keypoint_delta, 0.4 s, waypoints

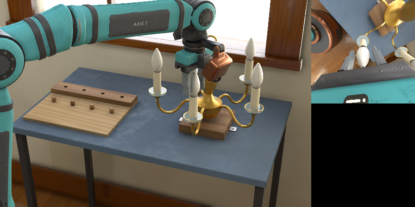R 100 690 1309, 0 100 0, 72 0 70, 51. Base. Camera 912, -1 49 87, 100 1 0

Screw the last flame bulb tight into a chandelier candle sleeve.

R488423494520503496507498507
